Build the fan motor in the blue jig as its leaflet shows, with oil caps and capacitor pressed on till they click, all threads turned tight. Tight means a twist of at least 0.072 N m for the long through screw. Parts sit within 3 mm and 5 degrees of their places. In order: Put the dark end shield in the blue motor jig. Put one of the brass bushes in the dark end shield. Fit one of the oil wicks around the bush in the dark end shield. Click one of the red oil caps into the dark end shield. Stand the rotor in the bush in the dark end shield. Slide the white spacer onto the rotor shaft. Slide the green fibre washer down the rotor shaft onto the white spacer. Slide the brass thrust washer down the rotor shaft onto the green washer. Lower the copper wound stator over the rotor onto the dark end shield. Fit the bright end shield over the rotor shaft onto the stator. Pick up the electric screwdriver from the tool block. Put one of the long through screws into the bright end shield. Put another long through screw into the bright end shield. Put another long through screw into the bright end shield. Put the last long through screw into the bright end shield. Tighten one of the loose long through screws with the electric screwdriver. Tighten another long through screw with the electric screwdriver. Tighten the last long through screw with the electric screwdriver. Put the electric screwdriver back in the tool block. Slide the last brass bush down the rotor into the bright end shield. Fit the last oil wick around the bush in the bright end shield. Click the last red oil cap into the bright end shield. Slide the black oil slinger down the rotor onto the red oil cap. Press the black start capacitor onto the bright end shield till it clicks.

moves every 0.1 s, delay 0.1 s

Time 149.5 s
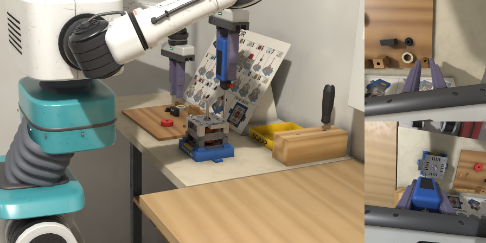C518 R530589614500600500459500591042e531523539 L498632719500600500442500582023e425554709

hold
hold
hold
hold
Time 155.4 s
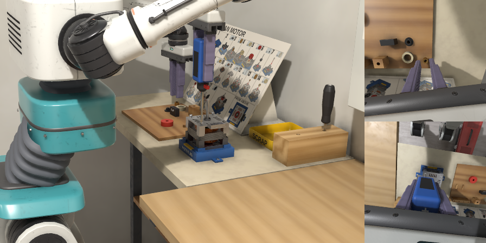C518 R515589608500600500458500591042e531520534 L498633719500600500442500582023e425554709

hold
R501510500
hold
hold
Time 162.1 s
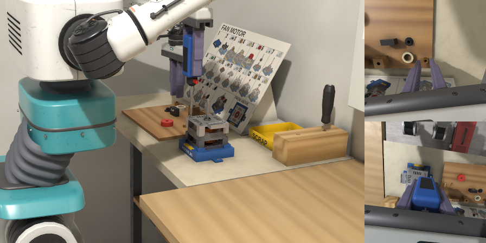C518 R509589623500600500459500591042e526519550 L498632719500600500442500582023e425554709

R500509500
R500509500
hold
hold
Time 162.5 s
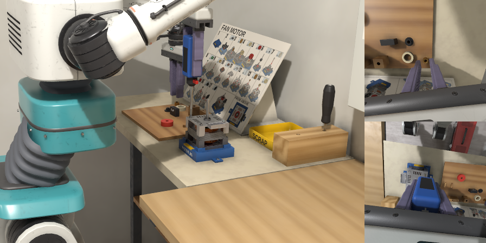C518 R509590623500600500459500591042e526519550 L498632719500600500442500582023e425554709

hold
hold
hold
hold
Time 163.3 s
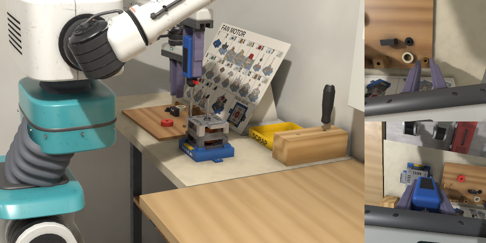C518 R509590623500600500457500590042e526520550 L498632719500600500442500582023e425554709

hold
hold
hold
hold
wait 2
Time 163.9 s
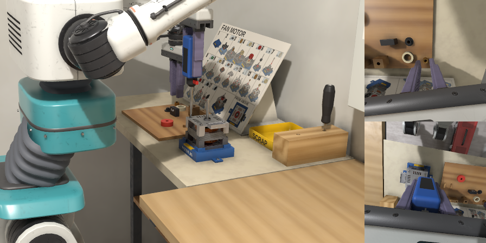C518 R509590623500600500457500590042e526520550 L498632719500600500442500582023e425554709

R500504500500501500500
R500501500500500500500
R500498500500499500500
R500495500500498500500
R500489500
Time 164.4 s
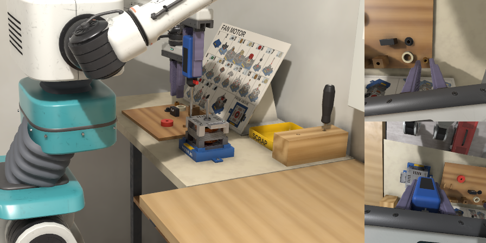C518 R509590623500600500456500590042e526520550 L499633719500600500442500582023e425555709

R500485500
R500489500
hold
hold
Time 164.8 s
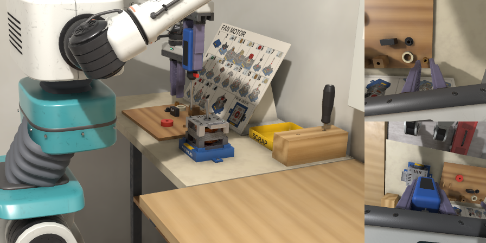C518 R509585623500600500455500589042e525518549 L499632719500600500442500582023e425554709

hold
R507499503
R515500507500501500500
R525500511500502500500
R531500514500502500500
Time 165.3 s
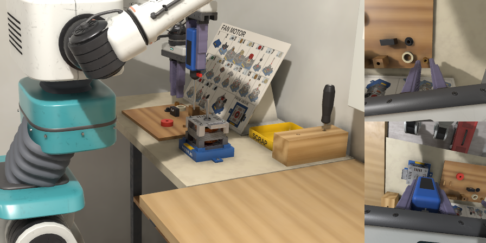C518 R512585624500600500456500590042e525519550 L499632719500600500442500582023e425554709

R527500512501502500500
R519501508501502499500
R510504504
R503507501e500500501
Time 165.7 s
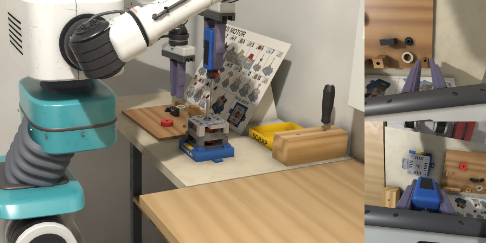C518 R523586629500600500458500591042e526522554 L499633719500600500442500582023e425554709

R500508500500500500500
R499506500
R500507500
R500509500
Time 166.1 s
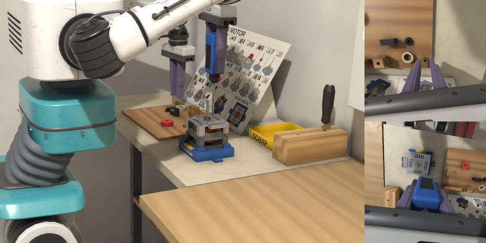C518 R524589629500600500459500591042e526523554 L499632719500600500442500582023e425554709

R500510500
hold
hold
hold
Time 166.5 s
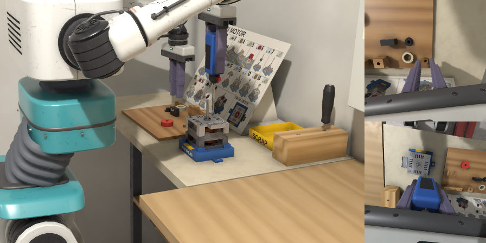C518 R524589629500600500459500591042e526523554 L498632719500600500442500582023e425554709

R501510500
hold
hold
hold
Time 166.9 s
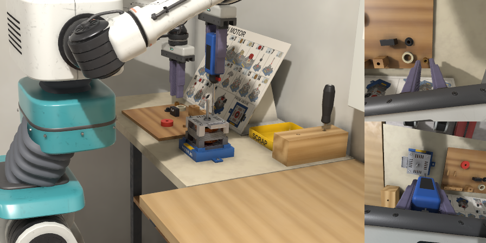C518 R524589629500600500459500591042e526523554 L498632719500600500442500582023e425554709

hold
R501510500
hold
hold
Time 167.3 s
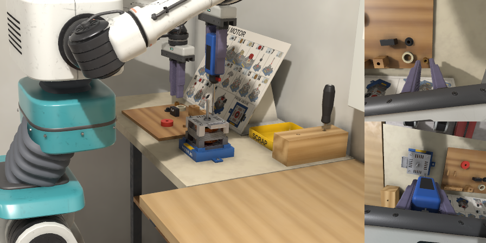C518 R524589629500600500459500591042e526523554 L498632719500600500442500582023e425554709

hold
hold
hold
hold
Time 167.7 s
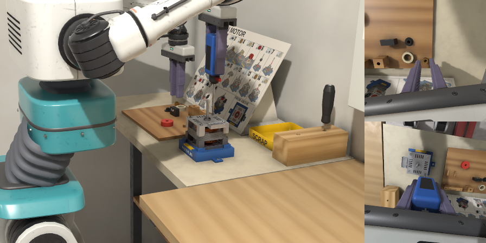C518 R524589629500600500459500591042e526523554 L498632719500600500442500582023e425554709

R500509501
hold
hold
R500509500
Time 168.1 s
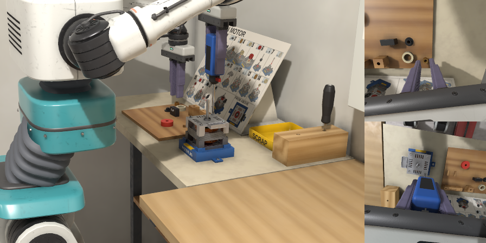C518 R524590629500600500459500591042e526524554 L498632719500600500442500582023e425554709

hold
hold
hold
hold
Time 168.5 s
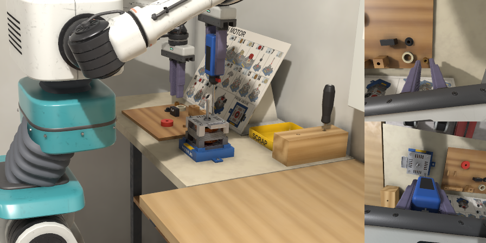C518 R524590629500600500459500591042e526524554 L498632719500600500442500582023e425554709

hold
hold
hold
hold
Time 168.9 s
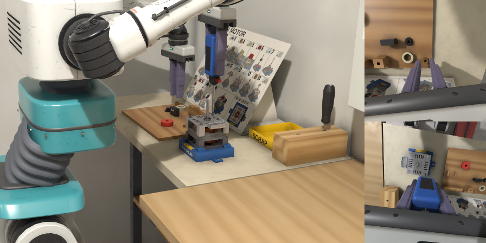C518 R524590629500600500458500591042e526524554 L498632719500600500442500582023e425554709

hold
hold
hold
hold
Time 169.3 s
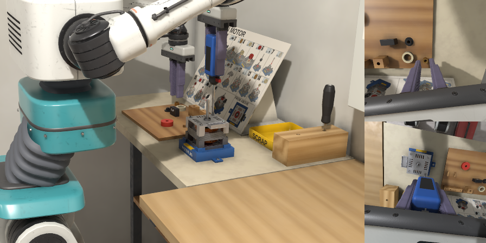C518 R524590629500600500456500590042e526524554 L498632719500600500442500582023e425554709

hold
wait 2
R501504500500501500500
R501500500500500500500
R501498500500499500500
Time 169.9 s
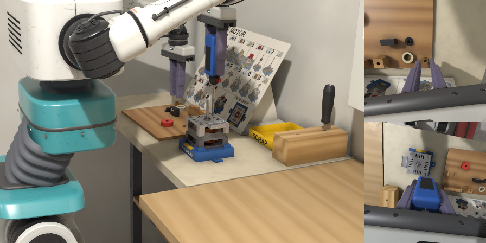C518 R524590629500600500456500590042e526524554 L498633719500600500442500582023e425554709

R501495500500499500500
R500488500500499500500
R499484500
R499489500
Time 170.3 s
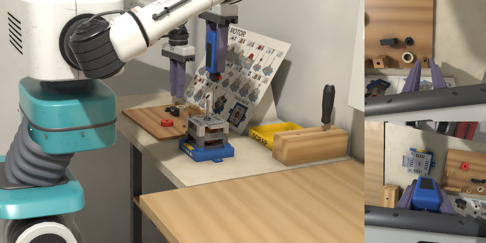C518 R524587629500600500455500589042e526523554 L499632719500600500442500582023e425554709

hold
hold
R511501497 L500508501
R522503493 L500515501
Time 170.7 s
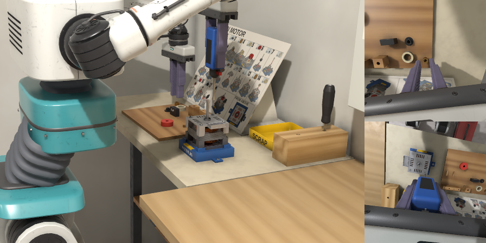C518 R524585629500600500455500589042e525522554 L499633719500600500442500582023e425554709

R536505487500501500500 L500516500
R545505484 L500512500
R550505483500501500500 L500506500
R551506482 L500502500
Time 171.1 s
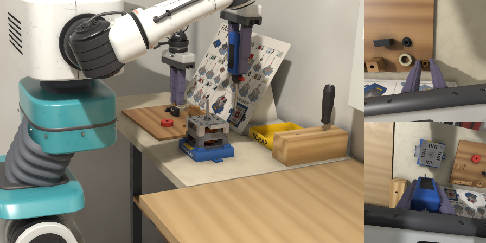C518 R541588623500600500456500590042e529525550 L499639719500600500442500582023e426557709

R551506482500501499500
R551505482
R551505483500501499500
R548506484
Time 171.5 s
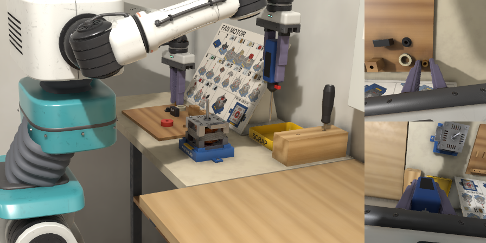C518 R564590615499600500457500590042e532530548 L499639719500600500442500582023e426557709

R538505487500501499500
R527502491
R514500496
hold
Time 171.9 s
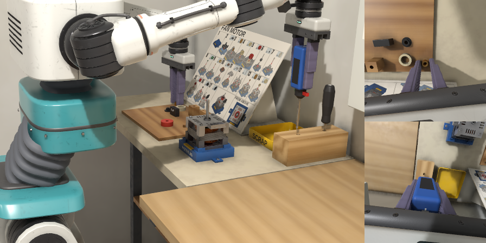C518 R579593610499600500458500591042e531535552 L499639719500600500442500582023e426557709

hold
L500500500500500500477
hold
hold
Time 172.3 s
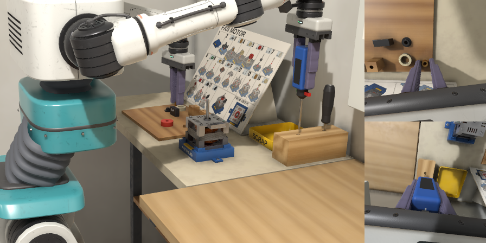C518 R580593610500600500458500591042e531535553 L499639719500600500442500582023e426557709

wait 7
L499499500
hold
hold
hold
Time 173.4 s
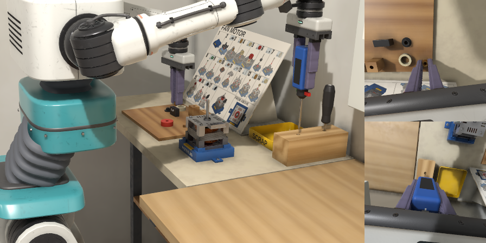C518 R580593610500600500458500591042e531535553 L499639719500600500442500582014e425557709

R500505499
R499510499
R499512499
R500513500
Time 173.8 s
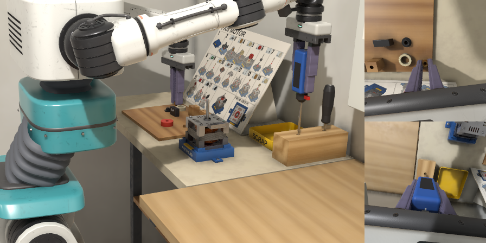C518 R579595610500600500458500591042e532536552 L499639719500600500442500582014e425557709

R500518500
R500523500
R500525500
R500523500e503509498
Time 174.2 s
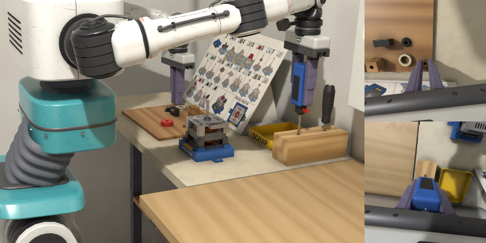C518 R579605609500600500458500591042e533540550 L499639719500600500442500582014e425557709

R500517500e501504498
R500510500
R500504500
hold
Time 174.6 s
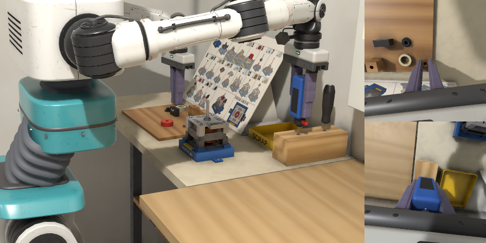C518 R579612610500600500458500591042e534543550 L498639719500600500442500582014e425557709

hold
R500501500500500500522 L501490499
R500499500 L501478496
R500490499 L503467487
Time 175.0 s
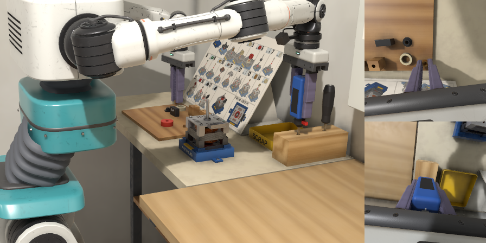C518 R579612610500600500458500591042e534543549 L499636719500600500442500582014e425556709

R500478500 L505462476
R500463500 L507467464500502500500
R499453500 L509477455499503500500e509490498
R499448500 L510485451499503501500e516489496
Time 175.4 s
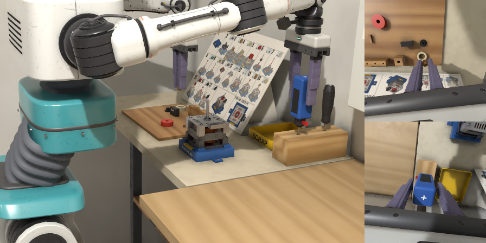C518 R580600609500600500458500591064e533539550 L501621706501600501444500583014e425551709

R498449498 L511488450499503501500
R494454488 L511489449499503500500
R489461476 L511488450500503500500
R486478467 L510489453500502500500
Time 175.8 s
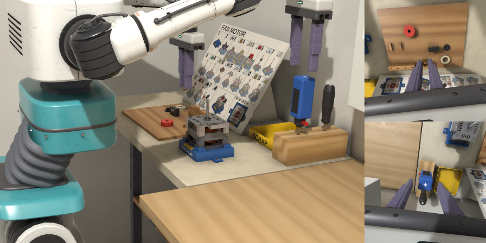C518 R578578606500600500458500591064e529529552 L506616684500600500448500585014e433548707

R483494463 L510490457499502500500
R480503460e507492441 L510491457499502500500
R478505456 L510489453499502500500
R476506452 L510488450500503500500
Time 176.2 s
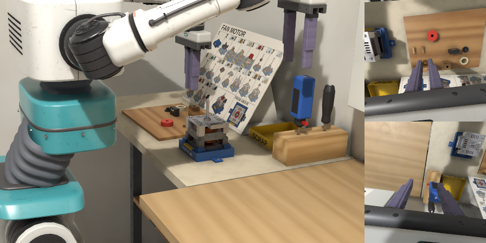C518 R571575592501600500458500591064e533523528 L510612667500600500450500587014e443545702

R477506451 L511488450500503500500
R477506452 L512489450499503500500e532490477
R477506453 L511489449499502500500e530488475
R480505459 L511489450500502499500
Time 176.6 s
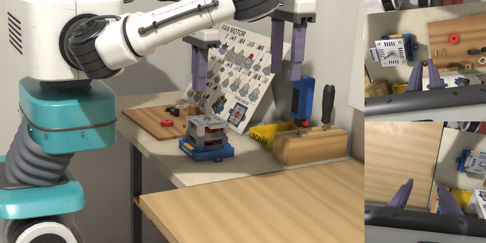C518 R559578568501600501458500591064e531524503 L515606642499600500454500589014e457541694

R484504469 L511488450500503499500
R490503481 L510490457
R496502492 L507493468499501500500
L504496481499501500500
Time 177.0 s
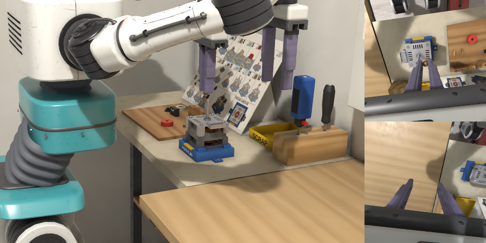C518 R553579556501600501458500591064e526528488 L519602622500600501457499590014e470537680

L502498493
hold
L500500500
hold
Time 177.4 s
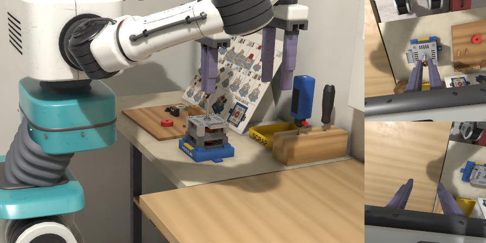C518 R553579557500600500458500591064e526528488 L520601618500600500457500590014e472537677

L500503500
L500508500
L501511500
L501512500
L500515500
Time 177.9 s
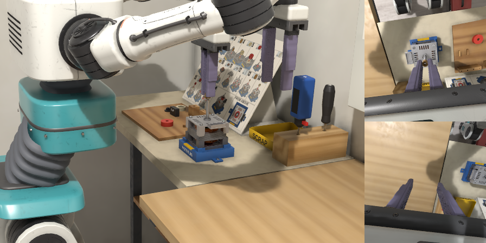C518 R553579557500600500458500591064e526528488 L520604618500600500457500590014e473538677

L500522500
L500525500
L500523500
L500517500
